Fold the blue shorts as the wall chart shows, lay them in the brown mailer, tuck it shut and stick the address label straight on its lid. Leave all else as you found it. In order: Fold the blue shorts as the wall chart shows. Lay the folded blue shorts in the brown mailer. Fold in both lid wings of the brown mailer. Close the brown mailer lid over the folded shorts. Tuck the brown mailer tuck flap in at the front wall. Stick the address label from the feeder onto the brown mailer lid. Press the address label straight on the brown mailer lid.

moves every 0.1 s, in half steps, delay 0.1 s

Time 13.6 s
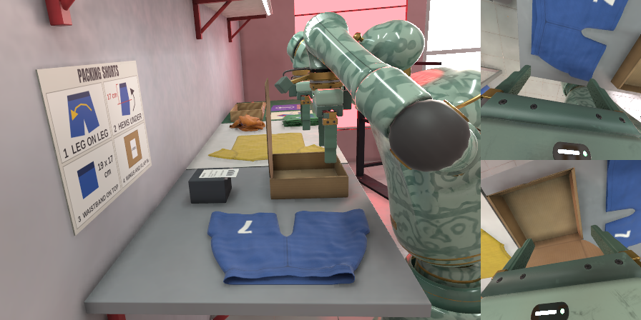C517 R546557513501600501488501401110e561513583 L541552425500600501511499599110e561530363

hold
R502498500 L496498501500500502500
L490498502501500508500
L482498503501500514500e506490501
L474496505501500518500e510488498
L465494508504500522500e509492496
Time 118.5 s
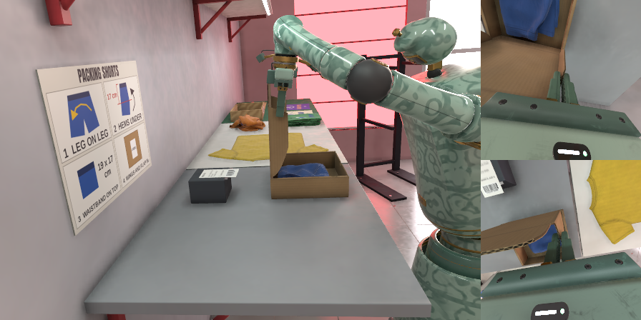C517 R533546563486599502510500599006e587522609 L525546501486599501490500400005e569520445

hold
hold
R501498494500506500500 L505498505500492500500
R502498491500516500500 L507498507500484500500
R502498489500524500500 L508498509500478500500
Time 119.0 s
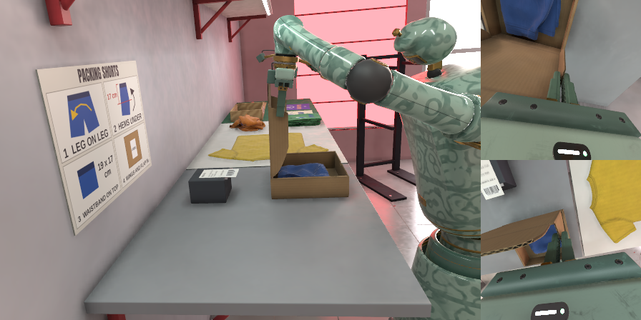C517 R533546563486599502514500599006e587522609 L526546502486599500495500400005e569520445

R500498488500528500500 L504498511502472500500
R498498488500532500500 L500498512502466500500
R498498488500536500500e496498489 L500498512500464500500e504490522
R498498488498536500500e503478483 L501498514500464500500e502490524
R496498489498536498500e505474481 L500498512500464500500e502490524
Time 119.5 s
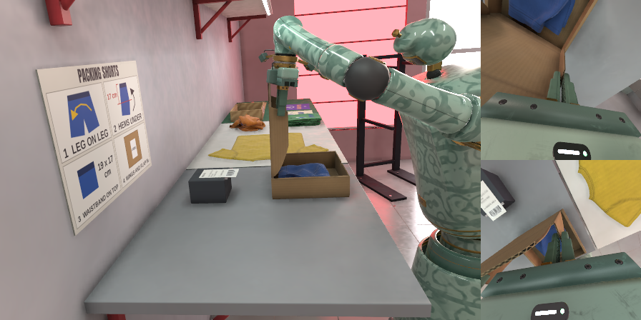C517 R533546560487599506543500590006e585521605 L526545504486599497524500403005e569519449

R496498489500534500500 L500498512500466500500e504490522
R496500491500532500500 L498498511500468500500e504492522
R496500491500528500500 L498500509500472500500e502494520
R497498492500524500500 L498500509502476500500e501498514
R499498494500518500497 L499500506502480498500
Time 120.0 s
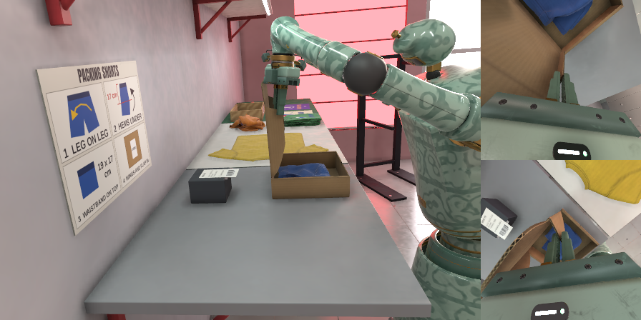C517 R531546558490599510568500574006e585517600 L525545507487599493552500414006e570517454

R499500494498514500500 L499500504500486498500
R500500498498510500505 L500500502500492500500
R500498500500504500505
L502500500500498500497
hold
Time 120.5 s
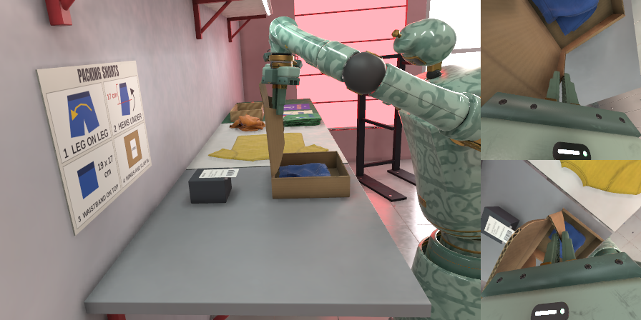C517 R531545558490599511574500568006e585517599 L525545508488599492559500419007e570516456

hold
L502498500500500500504
hold
hold
L500500500500498500497
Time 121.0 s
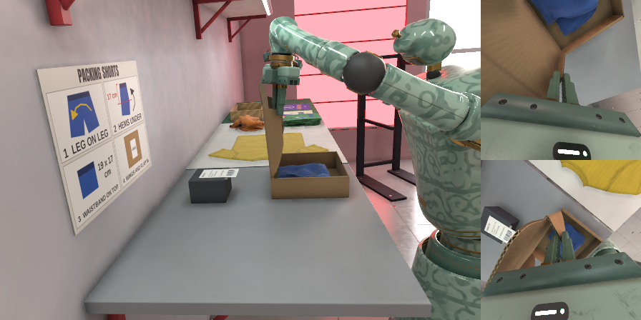C517 R531545557490599511574500568006e585517598 L525545508488599492559500419007e570516456

hold
R502498500500498500503 L502498500500502500506
R502498502500488500500 L501498496500512500500
R503498504500480500505e508494511 L503498493500520500513
R503498506500476500500 L503498493500522500500
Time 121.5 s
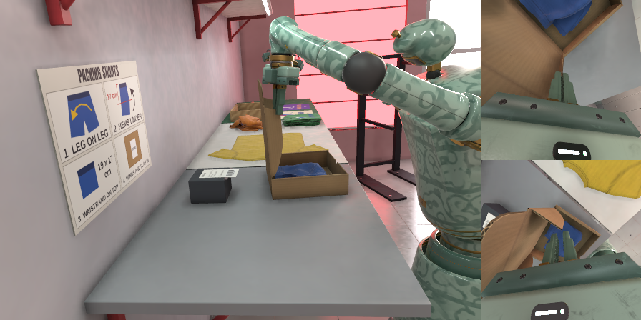C517 R531545558490599510569500572015e585517599 L525545507488599492553500415002e570516456

R503498506500476500506 L503500495500522500519
R503500504500476500500 L501500496500524500500
R505500503500476500505 L501498496500524500507
R505498505500476500500 L503498495500524500500
R503498506500476500506 L503498495500524500505
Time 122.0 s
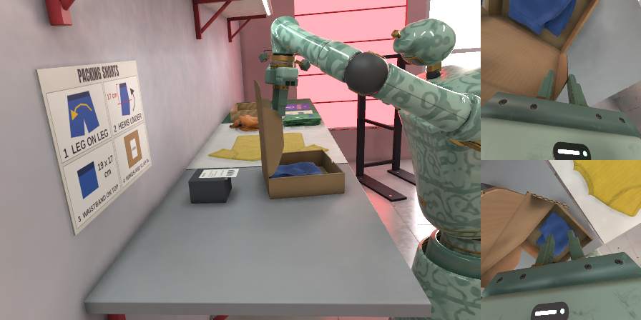C517 R531546559488599508551500586027e586516602 L525545506487599495533500406027e570516452

R503498506500476500500 L503498493502524500500
R503500506500476500505 L503500493500524500506
R505498503498476500500 L503500495500524500500
R505498503498480500500 L504498497500520500500
L502498498500512500500
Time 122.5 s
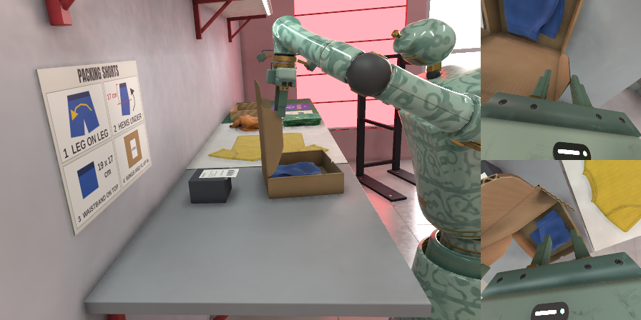C517 R532545560487599504530500595038e588517605 L526545505486599498511500401038e570517449

R502500500500496500500
hold
hold
R502484502498498502500 L504486499502502502500
R504470501497496505500 L504472497505504503500
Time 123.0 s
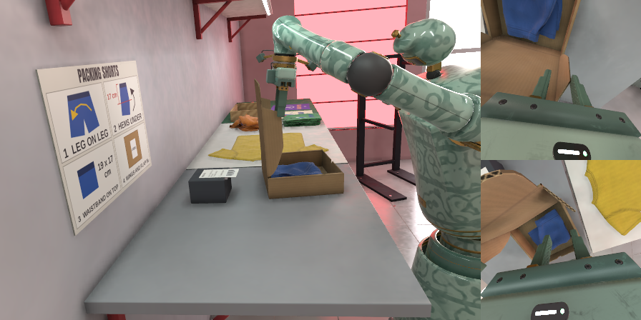C517 R532545560487599503526501596038e588517606 L526545504486599499507500400038e570517448

R507464503494492509500 L506464497505506507500
R503468508492488512500 L506468497508510511500
R500480512490484514500 L505480493512514512500
R497492515487482517500 L502492487515516514500
R496496521485480517500 L501498484515518516500
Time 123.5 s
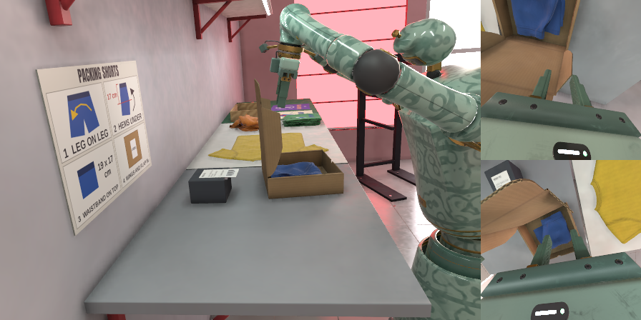C517 R532538563476597494515510598038e591516611 L526538503478597509497509400038e572515443

R496498525485480517500 L503498483515518516500
R495498527487480519500 L503498481515518516500
R493498530487480519500 L502498479515518516500
R492498532487478517500 L502498477515518516500
R492498532487480517500 L500498478515518516500
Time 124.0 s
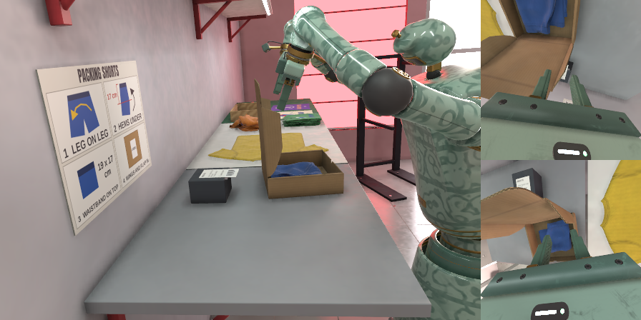C517 R530538570464590475493524597038e595526624 L526538498466590527478520405038e572524428

R491498530485480517500 L500498478515518516500
R491496530485480517500 L500498478515518516500
R491496528487480517500 L500498480515518514500e509546462
R491498526487480519500 L500496480515518514500
R490498524485480519500 L501498482515518516500
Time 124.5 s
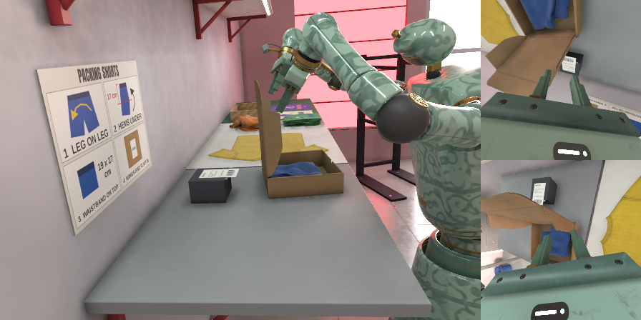C517 R528537578457579456470533589038e600535633 L526538492460580546459529414038e575535415

R492498522485480517500 L501498486515518516500
R491498516487480517500 L500498490515518516500
R490498510487480517500 L501498494515518516500
R491498504485480519500 L502498498515518516500
R492498501485480519500 L502498500515518516500
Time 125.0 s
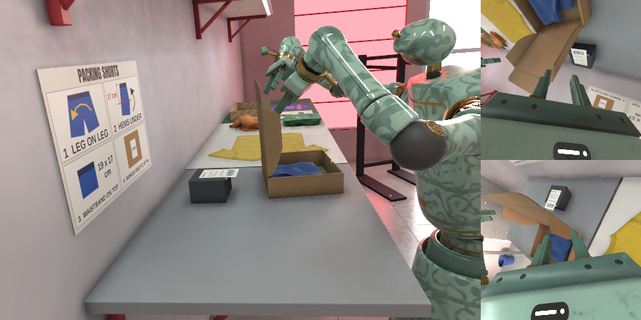C517 R525537582455564438448538576038e603544638 L526537488458566563440532427038e579546407

R494500499487480517500 L503500504515518516500
R493500497487480517500 L501502504515518516500
R493502495485480517500 L499502504517518515500
R493506495485480517500 L497504505517518515500
R493508497487480519500 L497506505515518516500
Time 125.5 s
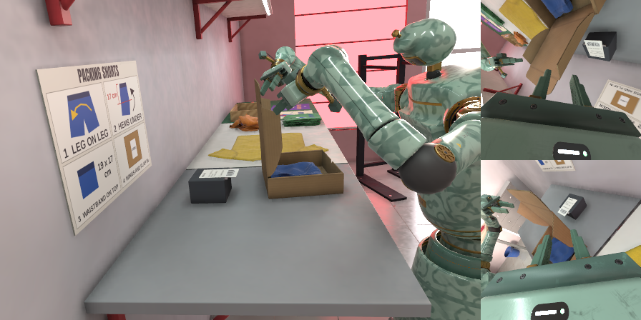C517 R522538582460547422428537559038e603551638 L525538489462549578424532443038e582556403

R493508497487480519500 L496508503515518516500
R493510495485480517500 L494510503515518516500
R493512495487480517500 L492512503515518516500
R493514497487480517500 L492512503515518516500
R495514497485478517503 L492512503515518516503
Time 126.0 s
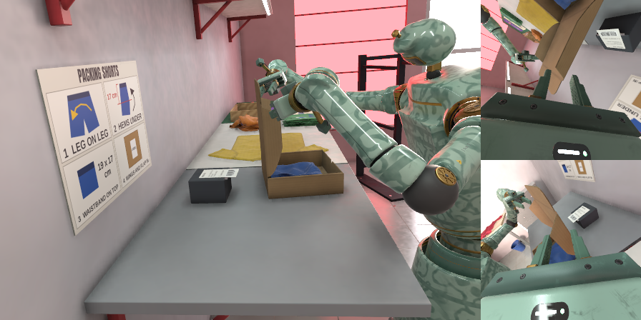C517 R520541581470531410413530539038e601558636 L524541490470532590412526461038e584566403

R495514497485480519500 L492514503515518516500
R493516495487480519500 L491516504515516516500
R495518495487480517500 L491518504515518516500
R495520495487480517500 L491518504515518516500
R495522495487480517500 L491518504515518516500
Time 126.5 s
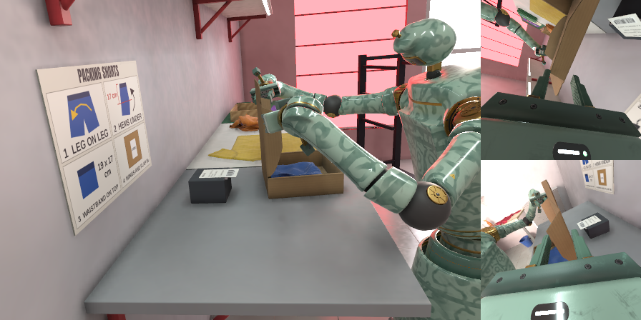C517 R518546580485514402403518518041e595563630 L521546491482515597403516480041e583576407

R495520493487480517500 L491518504515518516500
R497516492489482516500 L490516502513516514500
R497514494490484514500 L490514502510512512500
R499510496494488509500 L494510501508508509500
R499508496497492507500 L498506500505506505500
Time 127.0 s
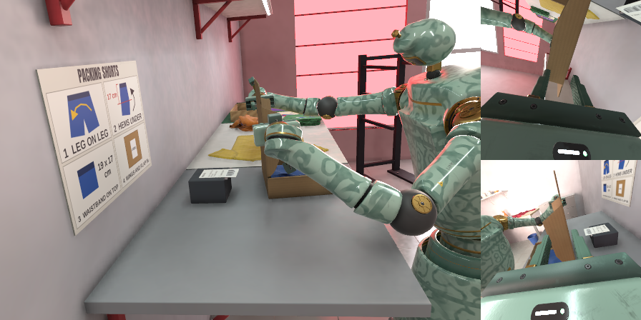C517 R517551578500501400400506500041e587562621 L518551492495502600400505495041e581582414

L500502500503504504500
hold
R502500500500500500500
hold
R502498498 L500498502
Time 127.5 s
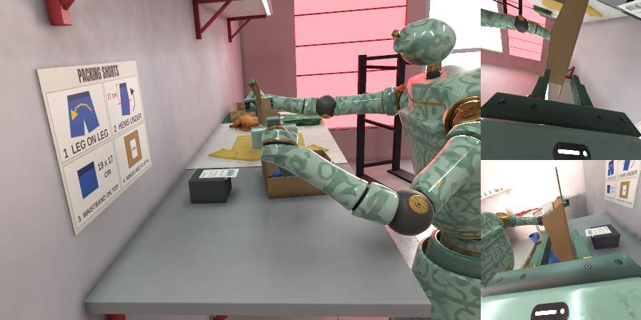C517 R517551578503500400400503497041e585561618 L517551492498500600400503498041e580583415

R500498488 L498498513
R500498476 L496498525
R500498467 L498498533
R502498469 L500498531
R504498477 L502498522
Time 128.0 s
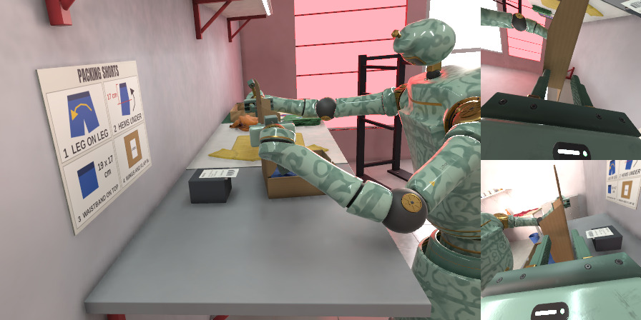C517 R516551573503500400400503497041e585563618 L517551498498500600400503498041e578583418

R505500485 L505498515500502500500
R506498489498498502500 L505500513500502502500
R504498489498496502497 L504500511500502502497
R504498487500496502497 L504500511
R504500487 L504498511500502502500
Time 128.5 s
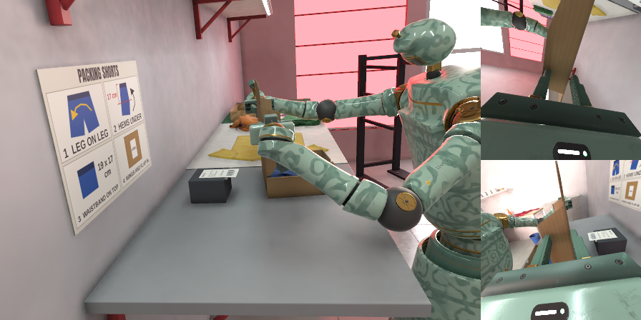C517 R517551569505500400400502495038e586565617 L517551501499500600400503499038e577583421

R504500487 L505498513
R506500489500498502500 L505498513500504502500
R512500490499492506500 L510500510501508506500
R517500491500486510500 L518500509499514508497
R519500490500484512500 L520500511498516511500
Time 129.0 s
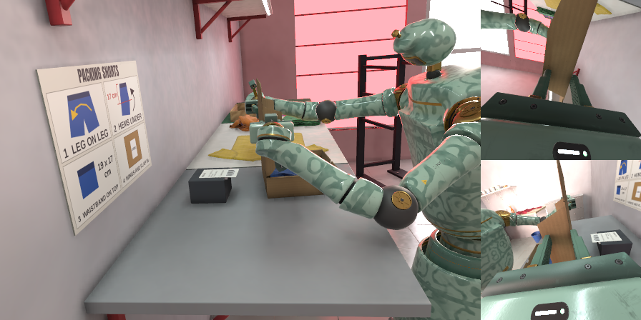C517 R519552566509500400400499491038e585566616 L519552504504500600400499504038e576583423

R522500486500484512500 L521500514498518513500
R523502483501484514500 L523502516499516514500
R525502481501484516497 L528504517499516514500
R525502479503484516500 L528506519499516514500
R527504479503484516500 L528506521497514515500
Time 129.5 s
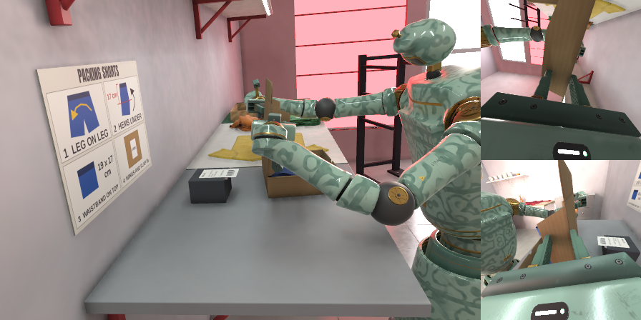C517 R524552567521502402403487479034e584563615 L524552504517502599402487517034e575581423

R526506477503484516500 L529506523497514515500
R524506475503484516500 L527506524497516515500
R518504474 L519504525496512511500
R509502474503492504500
R505502473502494502503 L511502524
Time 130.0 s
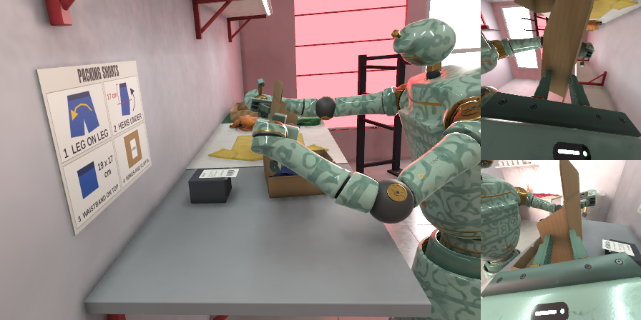C517 R529553567529506404407477471033e584562616 L528553504525506597406476525033e574580423

hold
hold
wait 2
R505502481502498500500 L508502521498500500500
R504500487502502500500 L507502515498498498500
R502500491502504500500 L505502507500496498500
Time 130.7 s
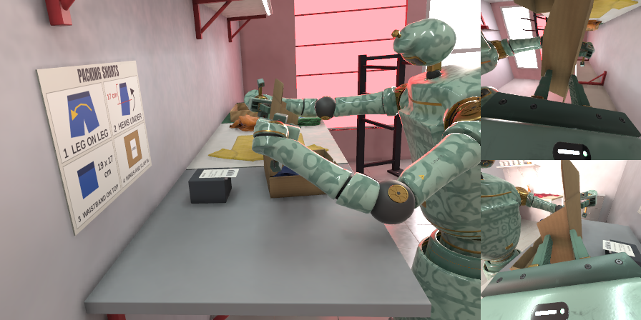C517 R529553567529506404407477471035e584562616 L528553504524506597406476525034e574580423

R502500498500506498500 L504502501500494498500
R500502500498514498500 L502502500502486500500
R499500504496522499500 L500500498504478499500
R497498507494526499500 L499498496506474499500
R497496507494526499510 L499496494506474499511
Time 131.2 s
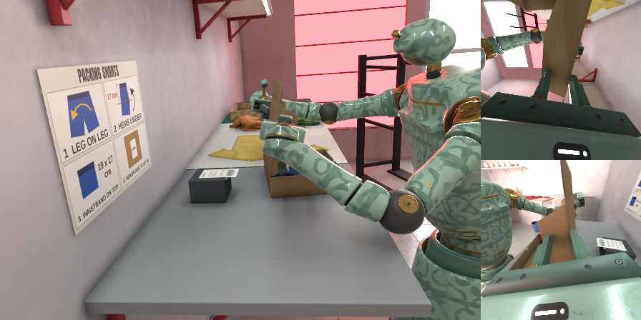C517 R528554567516503401404477484036e589568621 L528553503511503599403477511035e578585420

R497494505496516499500 L497496494504484499500
R494494501498506500511 L494496499502494500510
R489496498 L490498502500500500500
R489498496500500500500 L490498502
hold
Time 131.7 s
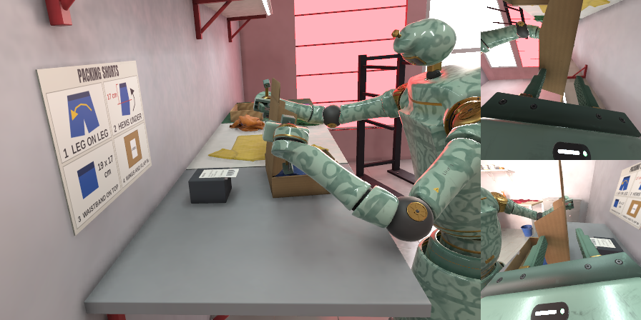C517 R526553568506501400403477494056e593572625 L526553503501501600403477501056e581588417

hold
hold
hold
Le501482484
Le502462467
Le503452461
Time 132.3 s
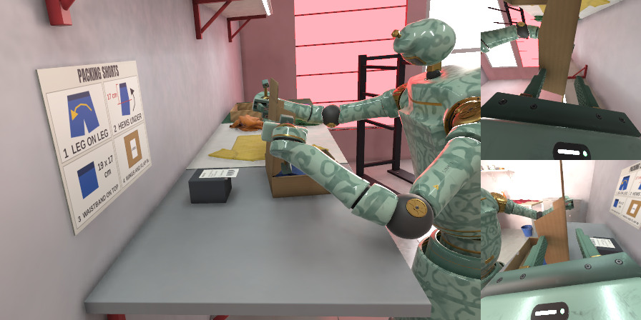C517 R526553568506501400403477494056e592572624 L526553503501501600403477502056e581586417

Le502450465
L500500500e502450469
Le501452473
Le502452477
Le501452482
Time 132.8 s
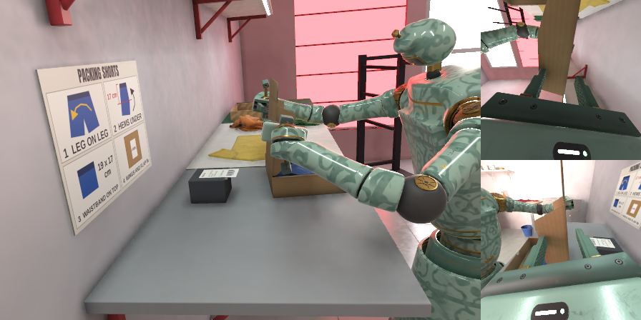C517 R526553568506501400403477494056e592572624 L525553503501501600403477501056e581573408

L502498500500500498500e501458486
L502500500e502478491
hold
hold
hold
R502498498501496494500 L501500504499504494500
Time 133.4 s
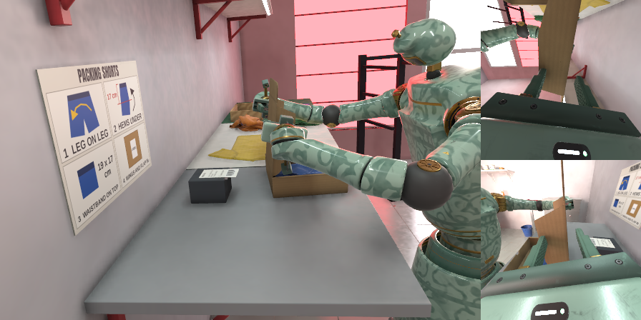C517 R526553568506501400403477494056e592572624 L525553503501501600402478501056e582565405

R501498496502492487500 L499500506498508488500
R501498492503490483500 L499500508497510484500
R502500491503490485500 L501498508499510486500
R504500489502486491500 L502498510499514492500
R504500487502482498500 L502498512497518496500
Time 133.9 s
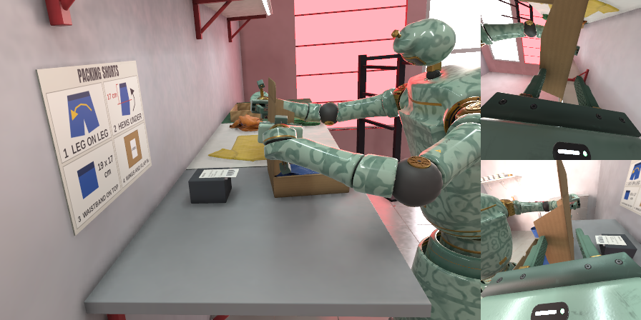C517 R526553566514502401402489485056e589569621 L525553504510501600401489510056e579564408

R501500486502480500500 L500498512498518498500
R502500487502480502497 L502498512498518500497
R504500489502482502500 L504498509498516502500
R507500493503486504497 L505498507498514502495
R507502495503486504500 L505500505498514502500
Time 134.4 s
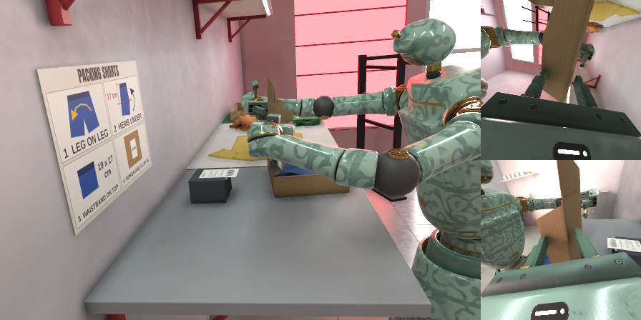C517 R526553564532503405406490468050e581560611 L525553507526503596404490527050e573562416

R506498497503488504500 L505500503498512502500
R504496497500494502500
L504498501500502502500
hold
L502498502500500500500
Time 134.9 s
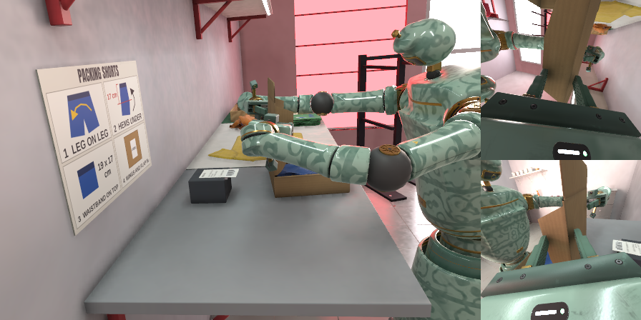C517 R527553563538504408408488462050e578555605 L526553508533504594407488534050e570561420

R500500498500500500496 L500498500500500498497
R500500500501500494500 L500500500501500494500
R502502500502500487495 L498502498500500488494
R502502502
R502504502500500498496 L502502500500500498496
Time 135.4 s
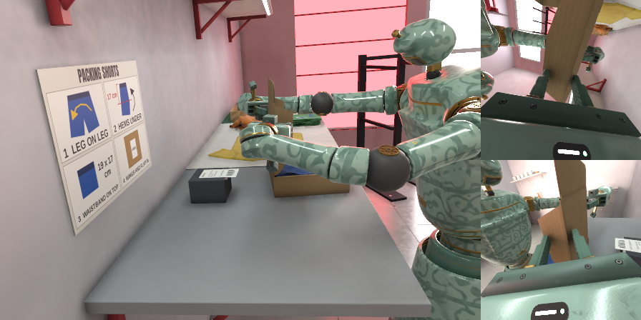C517 R527553563538503408408494462043e578555604 L526554507534502594406494534043e570561421

L504504499
R502504500500500502500 L504504499500500502500
R508504501499498506500 L508504501499500508500
R514504499500498510500 L514504501500500512500
R516504501500500512500 L518504501500500512500
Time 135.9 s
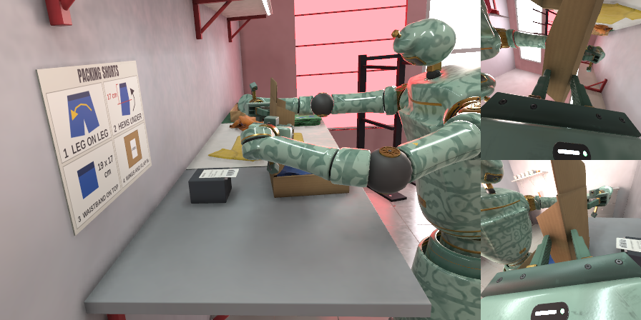C517 R528555564539503408408491461039e578556605 L527555507534504594406491534039e571562420

R516504501501500514500 L519504503498502513500
R516504499499500514500 L519506503498502513500
R518504499498498513500 L518506501500502512500
R520506500501496514500 L521508502499504514500
R524508500501496518500 L525510502497504519500
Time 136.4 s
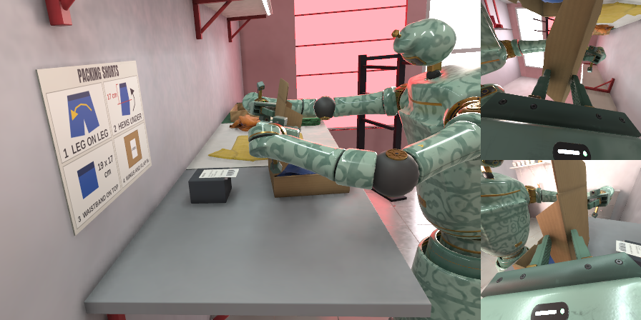C517 R533556564540508408411480460039e583561613 L531556507535508593409480536039e572562417

R526510499502496522500 L527510503498506521500
R526512499502494522500 L527512503498506521500
R524512500502494520500 L525512504498506521500
R524514498502494520500 L525514502498506521500e506492489
R524514498502494520500 L525514502496506521500
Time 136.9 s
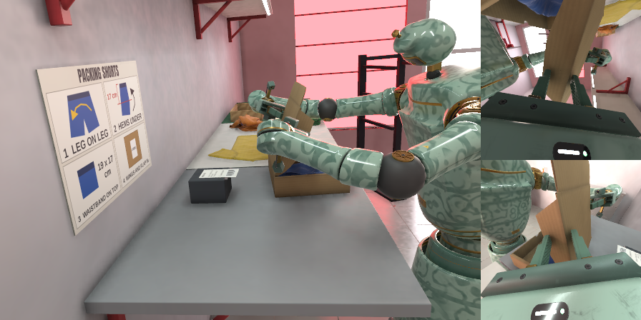C517 R539560564541517411418464455039e587564619 L538560508537517591416464541039e574562414

R522514500502496520500 L523514502495504519500
R514508499500498512500 L515508503498502513500
R506502499501498504500
hold
hold
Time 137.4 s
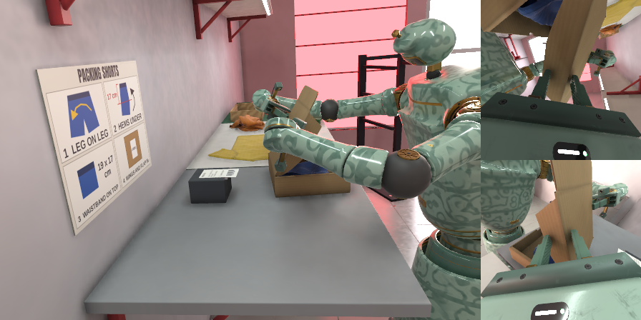C517 R543562564542523412424455452039e590566623 L542562508537523590422455543039e576561412

R508504499499500506500 L508504501499500506500
R516510499499502514500 L516510501501500514500
R518514501499502516500 L518514501501498516500
R518514501499502516500 L518514501501498516500
R516514501499502516500 L516514499501498516500
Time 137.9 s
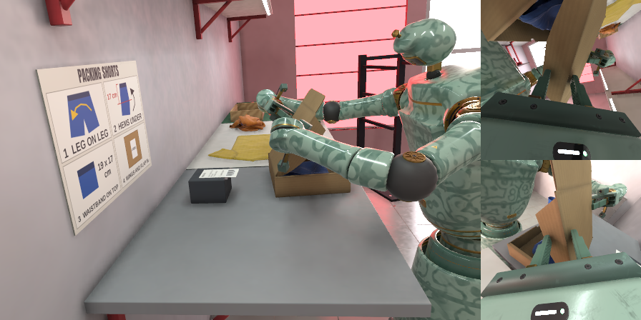C517 R546564564539526412429448453039e593568626 L544564508534526590426448543039e577562409

R516514501499502516500 L516514499501500516500
R516514501497500517500 L516514499501500516500
R516514501497500517500 L516516501501498516500
R514516501499502516500 L516516501501498516500
R514516501499502516497 L516516499501500516497
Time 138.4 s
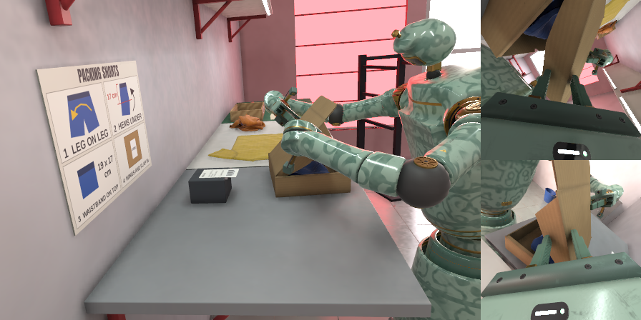C517 R550569564533530410437436455039e598572631 L548569508528530591435436541039e581563405

R514516501499500516500 L514516499501500518500
R512516500499500516500 L512516500501498518500
R512518500497500517500 L512516500501498516500
R512518500497502517500 L514518499501498516500
R512518500499502516500 L512518500501500516500
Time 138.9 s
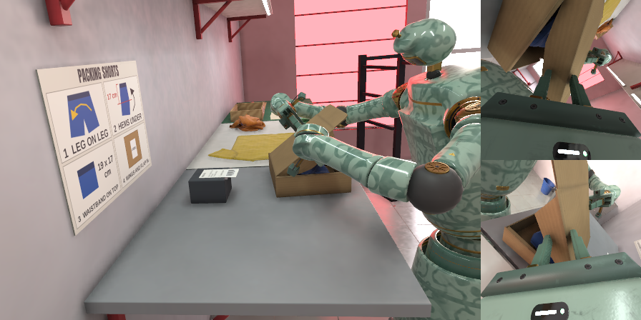C517 R553574564527533410448426457037e604575634 L552574508522533592445426540036e584565402

R510516500499500514500 L510516500501500514500
R506510501 L506510501500500510500
hold
R502500500500500502500 L502500502500500500500
hold
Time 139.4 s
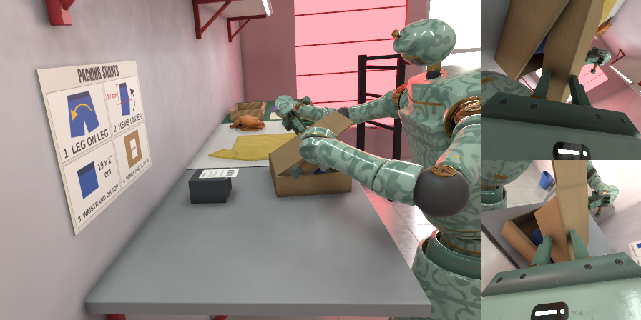C517 R555577564524535409454422458036e608577636 L553576508519535592453422540036e587566400

hold
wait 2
R502498500504498499500 L504498497502498500503
R502500502506498499500 L505498495504498499509
R502500502508498501500 L506498491506498501500
R502500502508496501503 L506498489508496501506
